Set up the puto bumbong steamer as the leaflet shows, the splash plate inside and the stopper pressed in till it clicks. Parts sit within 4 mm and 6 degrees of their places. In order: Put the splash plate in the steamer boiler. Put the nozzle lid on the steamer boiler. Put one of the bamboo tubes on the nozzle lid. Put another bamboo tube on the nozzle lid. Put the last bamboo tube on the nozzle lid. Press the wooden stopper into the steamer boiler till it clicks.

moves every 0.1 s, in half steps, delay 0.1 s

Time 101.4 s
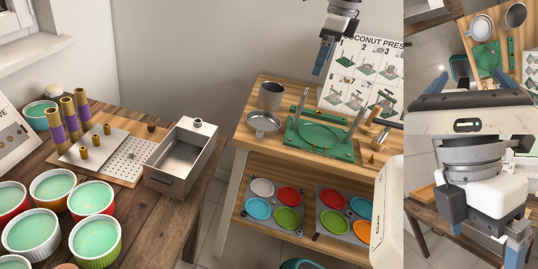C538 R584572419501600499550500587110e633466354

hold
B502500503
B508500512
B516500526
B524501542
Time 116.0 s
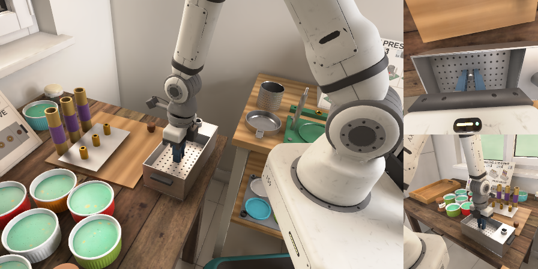C538 R497639394500600500537500593015e520490382

hold
hold
hold
R500490500
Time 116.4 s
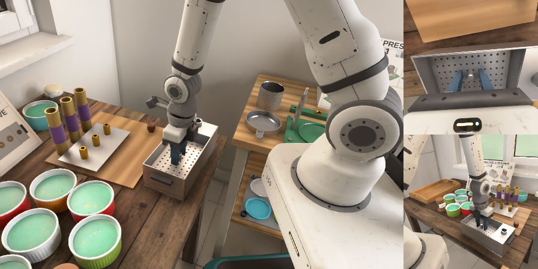C538 R497639394500600500537500593037e520491382

R502468499
R498442501
R487418505
R467410509500498500500
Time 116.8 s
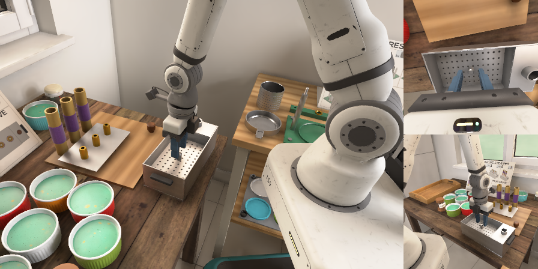C538 R496630395500600500537500593037e525486379

R442420516500496500500
R421436521500496500500
R407456526500496500500
R399472526500496500500
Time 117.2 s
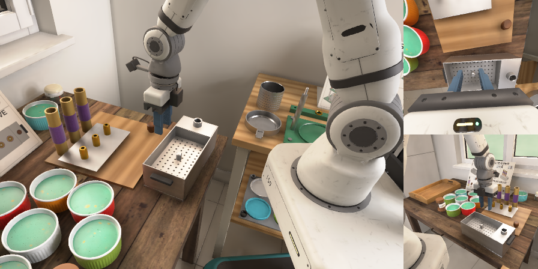C538 R482614398500600500535500594037e533479374

R397486527500496500500
R396496530500496500500
R396504530500496500500
R397514527501496502500
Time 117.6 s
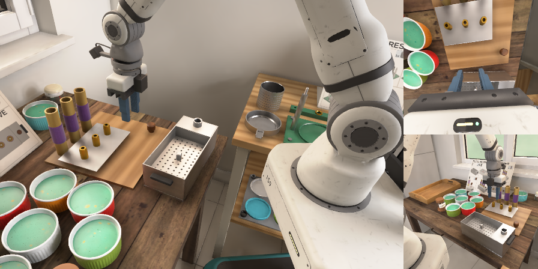C538 R460612404501600500532500595037e523486376

R399526526501496502500
R407542526501496502500
R421564523501496502500
R442574516
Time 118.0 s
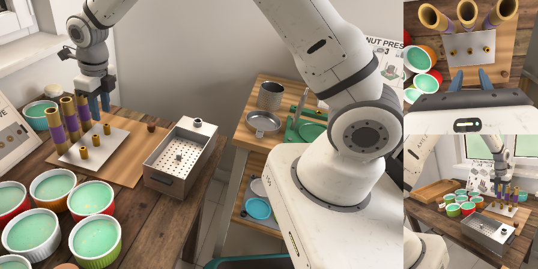C538 R442617409501600500530500596037e509500380

R467570509501498502500
R487554505
R496528501
R500508500
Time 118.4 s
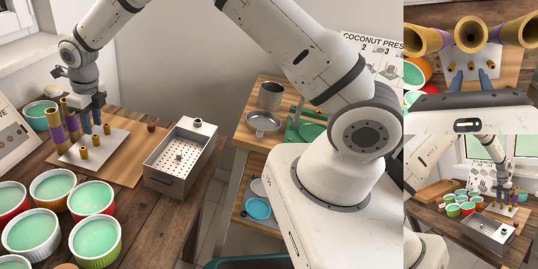C538 R433632411500600500528500596037e500513383

hold
hold
hold
R503518501
R503538501
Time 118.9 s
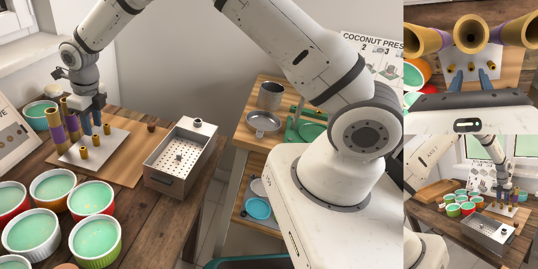C538 R433633411500600500528500596037e500513384

R503550501499502498500
R501550502
R502542499
R502530499
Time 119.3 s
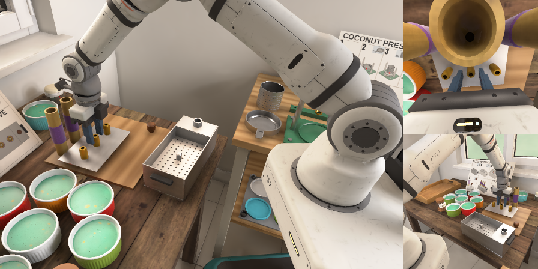C538 R434642412501600500529500596037e497519385

R500514500
hold
R500500500
hold
R502500499500500500463
hold
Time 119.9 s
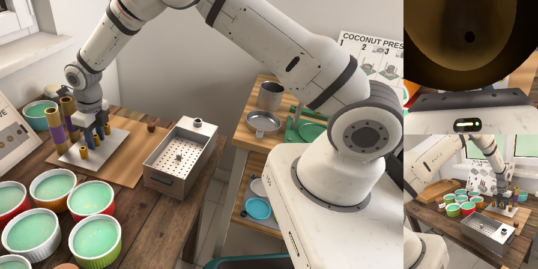C538 R434647412500600500529500596037e495522386

hold
hold
hold
R500500500
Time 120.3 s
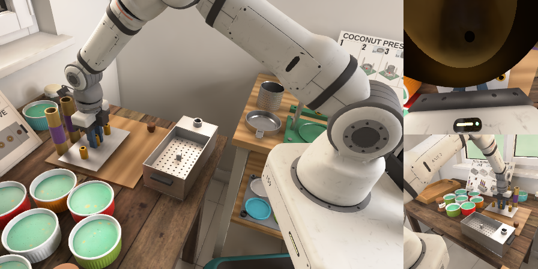C538 R434647412500600500529500596021e495522386

hold
R504496499
R506494498
R506486498
R504478499
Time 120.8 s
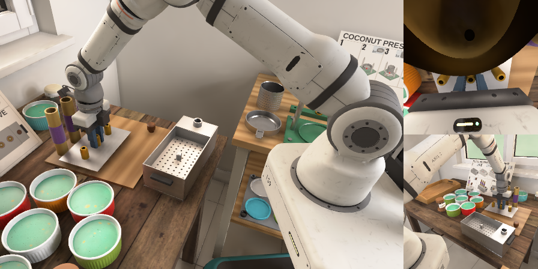C538 R435646411501600500529500596021e496521385

R510460499
R523444494500502500500
R550434487500504500500
R575434478500504500500
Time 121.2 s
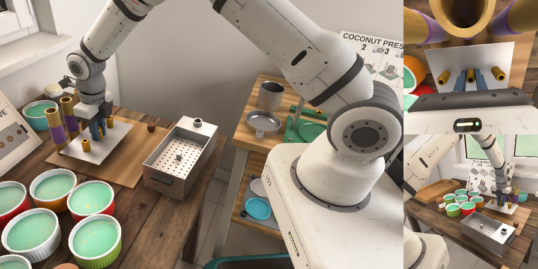C538 R438637410500600500530500595021e499514384

R591442475500504500500
R598452472500504500500
R603462473
R605466472499504498500
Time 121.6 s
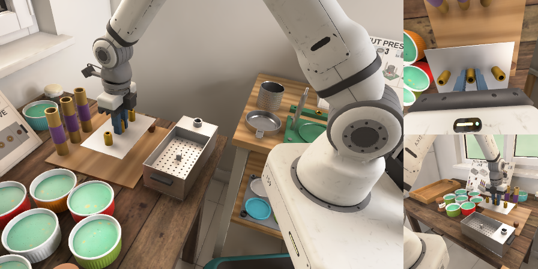C538 R455627406500600501532500595021e512497380

R604468470
R604470470499502498500
R606476470500504500500
R603484473
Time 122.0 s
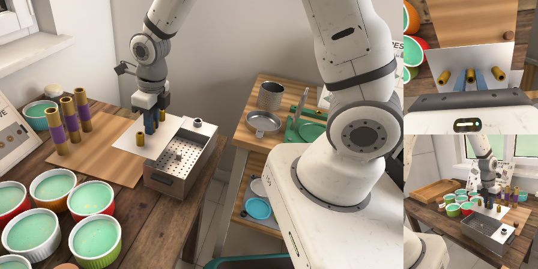C538 R480619399500600500534500594021e526484376

R585498477499504498500
R562510483
R531510491499502498500
R509504497
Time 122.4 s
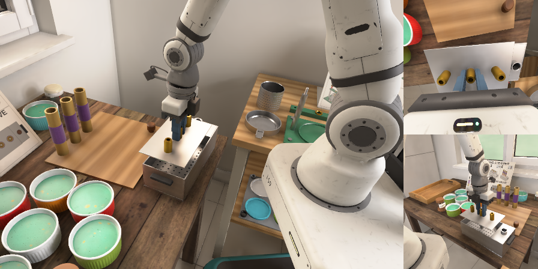C538 R497619394500600500537500593021e536478373

hold
hold
hold
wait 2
R500514500
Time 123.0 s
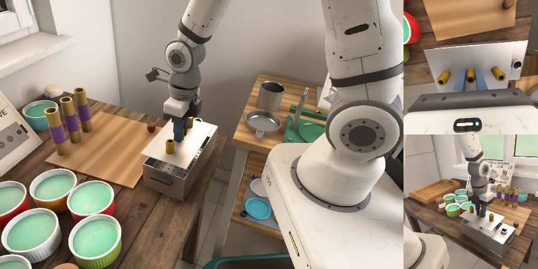C538 R497620394500600500537500593021e536478374

R500530500
R500532500
R500526500
R502522499
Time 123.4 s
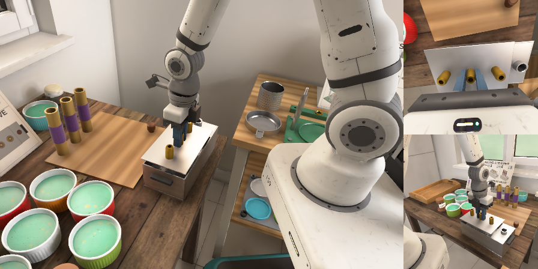C538 R497625394501600500537500593021e532481376

R500520500
R500512500
hold
R500502500500502500500
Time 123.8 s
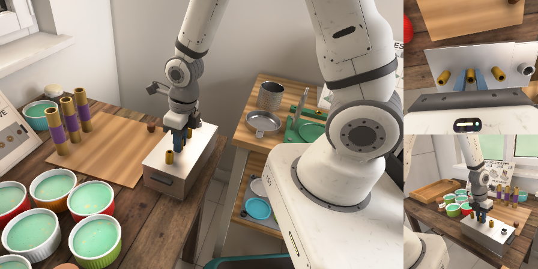C538 R497629394500600500537500593021e528483377

hold
hold
R500498500500500500500
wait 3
R500500500500500500527
hold
hold
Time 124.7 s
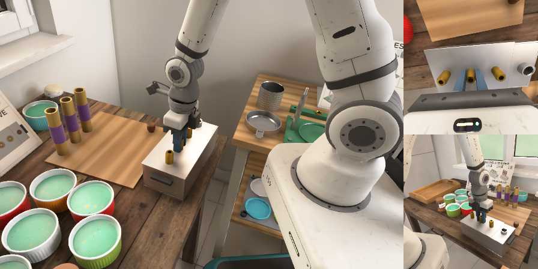C538 R497629394500600500538500593021e528483377

hold
hold
hold
R500498500
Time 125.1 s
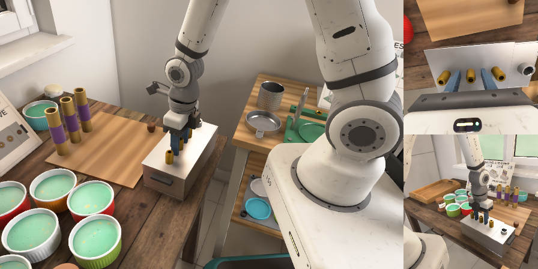C538 R497629394500600500538500593048e528483377

R496480501500496500500
R491456505500492500500
R470440517500482500500
R441438531500472500500
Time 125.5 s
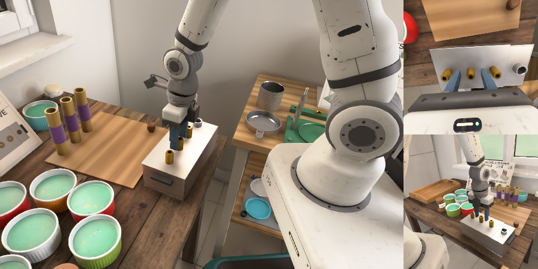C538 R495622395500600500533500594048e532481376

R417448541500470500500
R407460545500470500500
R406470545500472500500
R404476548500474500500
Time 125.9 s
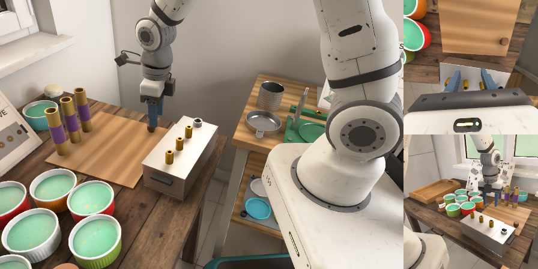C538 R477612404500600500511500599048e532480375

R402480548500474500500
R402482548501470502500
R401484549503470501500
R402484548503472501500
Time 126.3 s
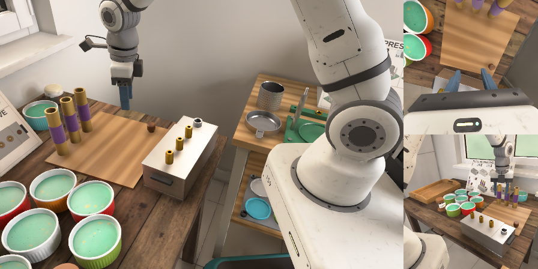C538 R459608413500600499493501600048e522488380

R402484548500474500500
R402486548500476500500
R401490549501476502500
R401496549501474502500
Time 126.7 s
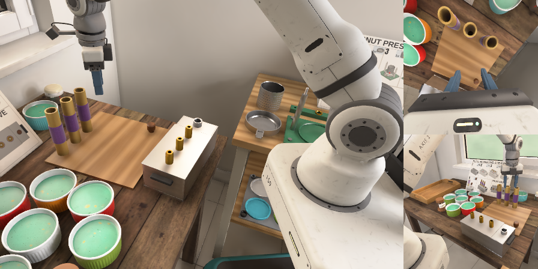C538 R435605424501600500471501596048e511501386

R417506541501474502500
R439518532501476502500
R466516518501484502500
R487508506501492502500
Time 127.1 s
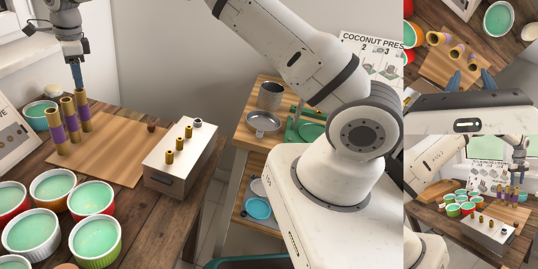C538 R419607432501600499454501589048e500519391

hold
hold
R500500500
hold
hold
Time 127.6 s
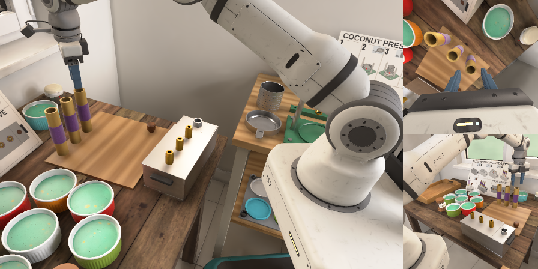C538 R419608432500600500452500588048e498522392

R503522501
R505544502
R505558502
R503558501
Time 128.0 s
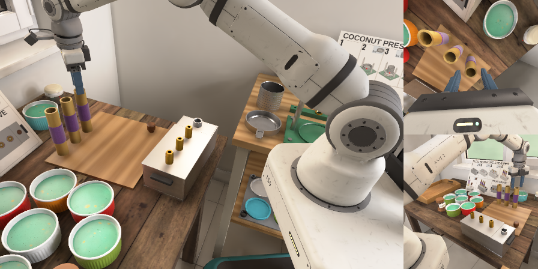C538 R419612433500600500452500588048e498523392

R502550499
R500536500
R500518500
hold
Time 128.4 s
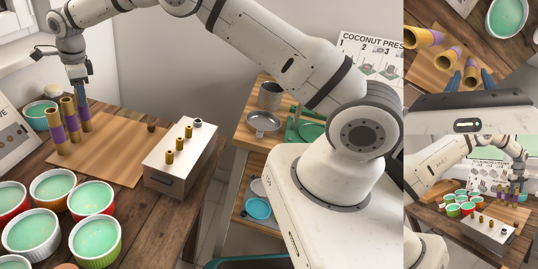C538 R419623433500600500452500588048e496528393

hold
hold
R500498500500500500460
R500498500500500500460
R500500500500500500460
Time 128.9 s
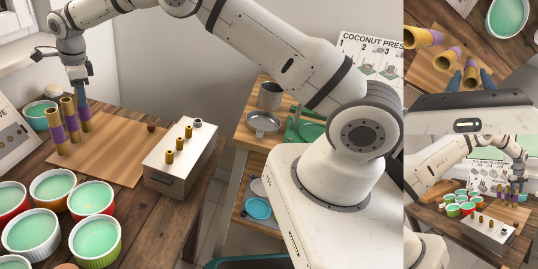C538 R419624433500600500452500588041e496528393

R500500500500500500464
hold
hold
R502486499
R502462499
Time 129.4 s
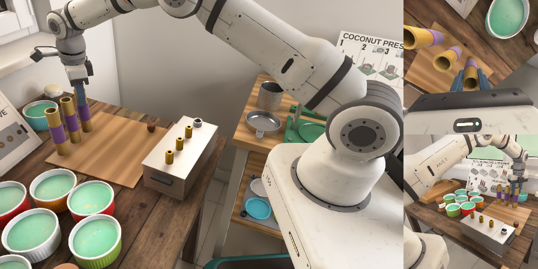C538 R419624433500600500452500588031e496528393

R510434492
R526418483500502500500
R546420467
R564434453500502500500
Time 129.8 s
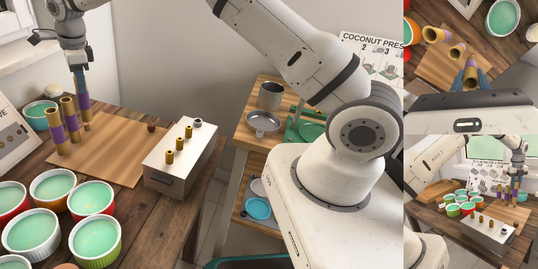C538 R423609430500600500453500588031e500519391

R576448444500504500500
R581458440
R583466440499502498500
R584472437499502498500
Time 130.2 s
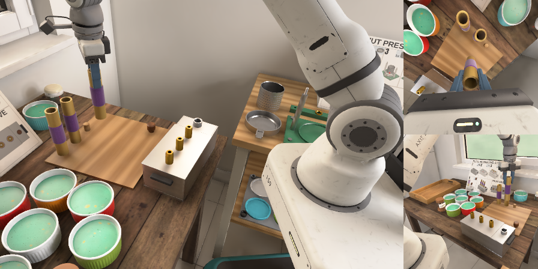C538 R439599418499600500455499589031e513498383

R584474437499502498500
R585474439499504498500
R585474439
R584474437
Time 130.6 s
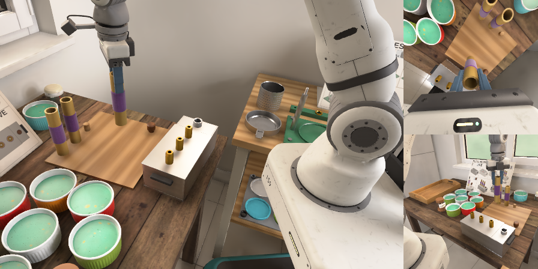C538 R455594407500600500457499590031e527483374

R584476437499502498500
R586478437
R586482437498502501500
R586486437498504501500
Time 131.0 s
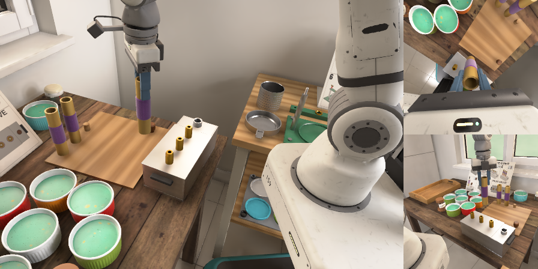C538 R476588392500600500458499591031e543473365

R576496444
R557510457499502498500
R534514476
R515508488
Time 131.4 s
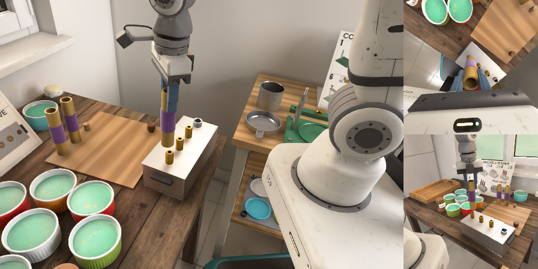C538 R490588381500600500460500592031e558468358

R503502497
hold
hold
hold
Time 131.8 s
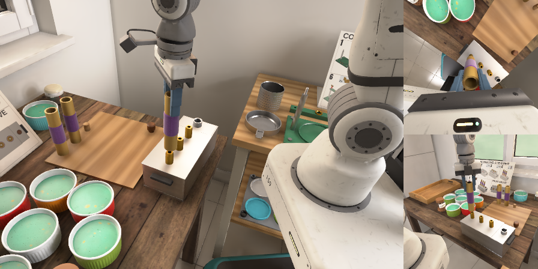C538 R491589380500600500460500592031e558468358

hold
hold
R499514503
R497528503
R496534501
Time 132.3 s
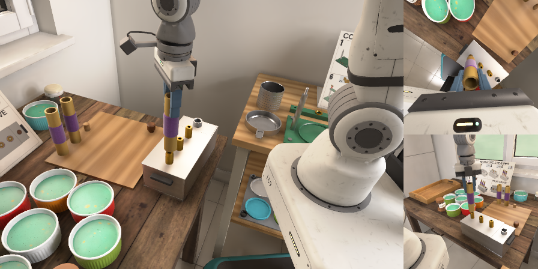C538 R491591380500600500460500592031e557468358

R498532501
R502532499
R502532499
R500530500
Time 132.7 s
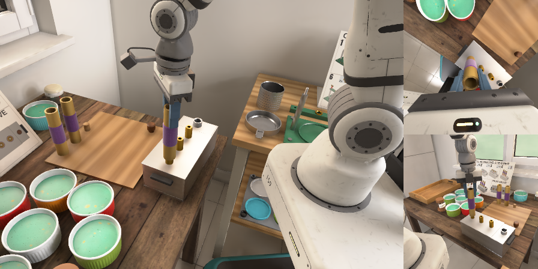C538 R491598381500600500460500592031e552470360

R500524500
R500514500
hold
hold
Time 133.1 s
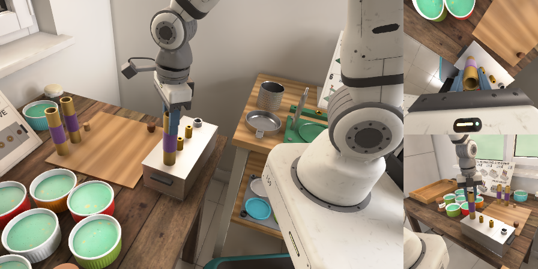C538 R491602380500600500460500592031e548471362

R500500500
hold
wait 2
R500500500500500500518
hold
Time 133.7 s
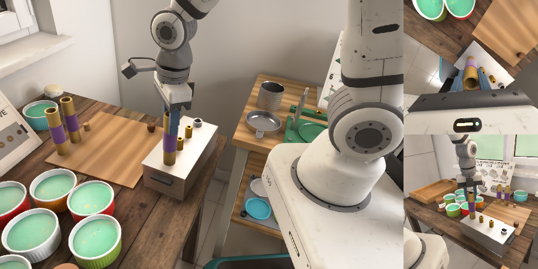C538 R491602380500600500460500592031e548471362

hold
hold
hold
hold
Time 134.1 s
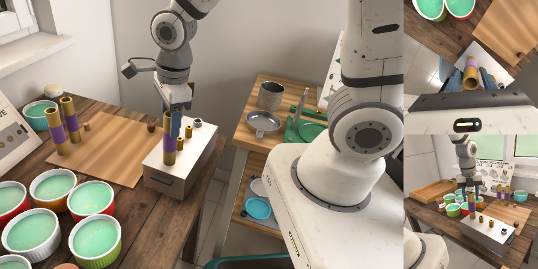C538 R491602380500600500460500592049e548471362

R500490500
R498468501
R494442502
R484418508
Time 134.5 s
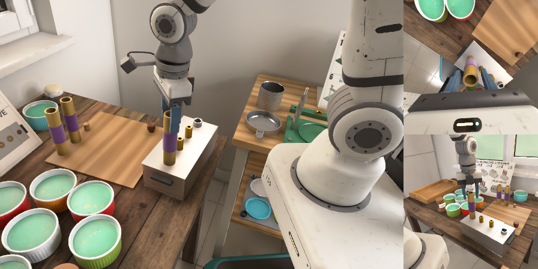C538 R491598381500600500460500592049e550470361

R466414518500498500500
R439430532500496500500
R419456541499496498500
R408484546499496498500
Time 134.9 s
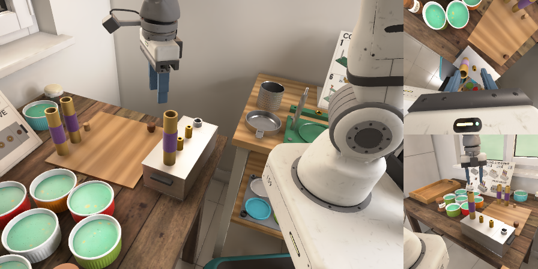C538 R483582384499600500459500591049e555469359

R404508548
R404522548501498502500
R406530547501496502500
R408534546
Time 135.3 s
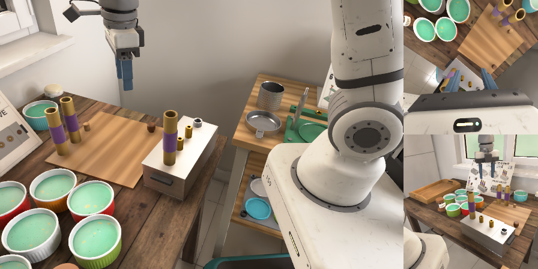C538 R461583396500600500456501590049e539475366

R408536546
R406538547501498502500
R408538546
R408540546503498501500
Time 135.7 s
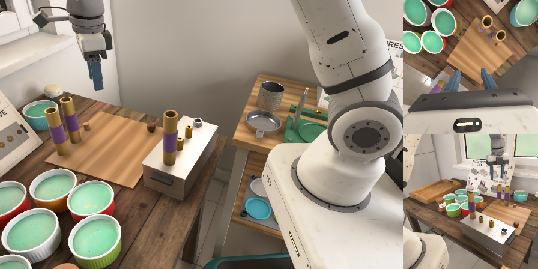C538 R441591405500600499454501589049e521487374

R410542546502498499500
R412546545500498500500
R421550542501498502500
R441550531
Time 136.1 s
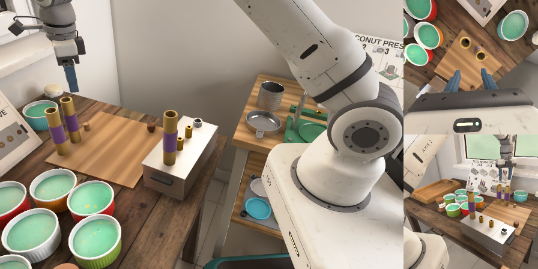C538 R422601415501600500453501588049e504506381

R462540517501498502500
R484522508
hold
R500500500
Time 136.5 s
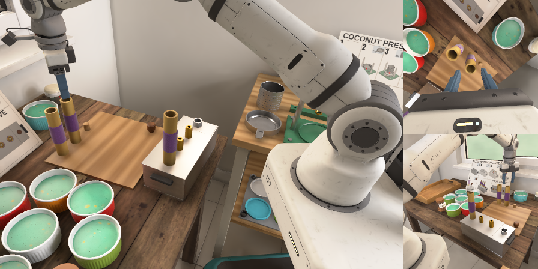C538 R415608418501600500452501588049e497519385

hold
hold
hold
hold
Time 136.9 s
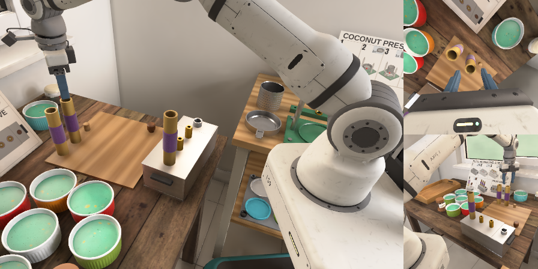C538 R415608419500600500452500588049e497519385

R502520499
R502544499
R500558500
R500560500
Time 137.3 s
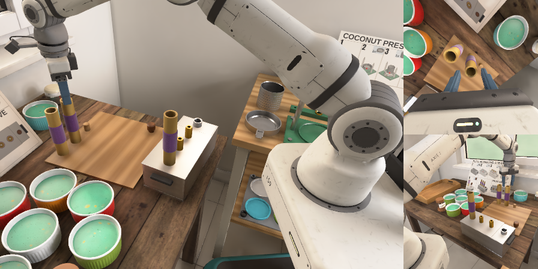C538 R415614418500600500452500588049e496520385

R500550500
R500534500
R500516500
hold
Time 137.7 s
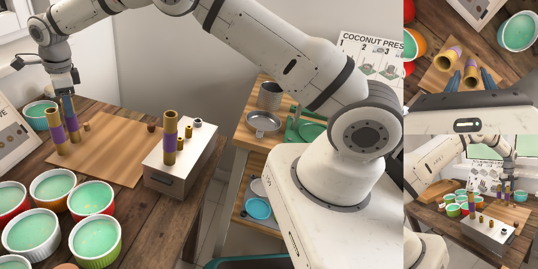C538 R415623418500600500452500588049e494525386

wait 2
R500500500
R500500500500500500460
R500500500500500500460
R500498500500500500460
R500498500500500500460
